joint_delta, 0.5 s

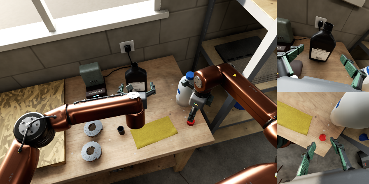R joints 68 107 -68 99 -74 83 -37, 452 -519 105, 0 -1 -100, 72 -70 0, 61. L joints 106 4 -79 73 -148 76 91, 665 -292 142, 89 -20 -42, -22 -98 1, 138. Torso joints 344. Camera 100 -217 904, 56 -8 -82, -23 -97 -7

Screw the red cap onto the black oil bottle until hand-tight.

R492504497504505487463500 L501497499492500504496500
